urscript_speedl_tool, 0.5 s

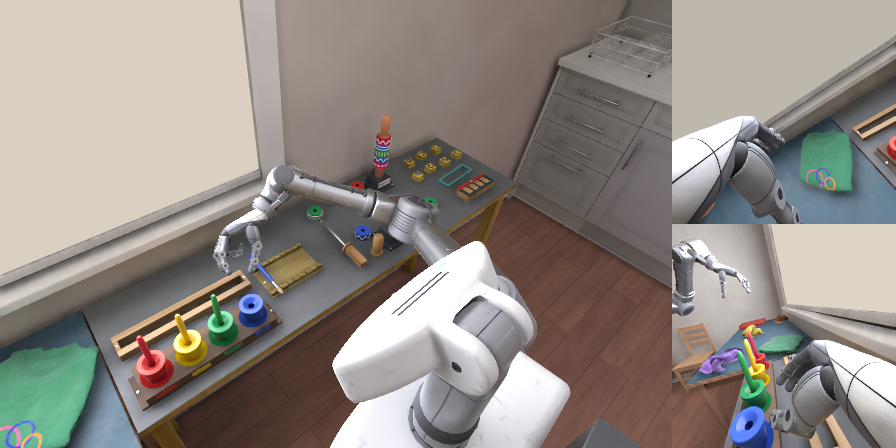R -204 765 644, 7 66 -75, -97 -13 -20, 35, tips 14 25 134, 26 76 136, 7 76 135, -11 44 71. L -515 557 227, 0 100 0, 71 0 -70, 104, tips 9 10 133, 25 -112 135, 7 -113 135, -11 -113 131. Base. Camera 895, 2 69 73, 100 -3 0

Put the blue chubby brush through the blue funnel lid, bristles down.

speedl(in_tool([-0.042, -0.042, -0.052, 0.30, -0.54, -0.31]), a=5) # right
rq_move(170) # right
set_thumb([0.000, 0.000, 0.000]) # right
set_index([0.000, 0.000, 0.000]) # right
set_middle([0.000, 0.000, 0.000]) # right
set_ring([0.000, 0.000, 0.000]) # right
speedl(in_tool([0.000, 0.000, 0.000, 0.00, 0.00, 0.00]), a=5) # left
rq_move(0) # left
set_thumb([0.000, 0.000, 0.000]) # left
set_index([0.000, 0.000, 0.000]) # left
set_middle([0.000, 0.000, 0.000]) # left
set_ring([0.000, 0.000, 0.000]) # left
set_base([0.000, 0.000, 0.000])
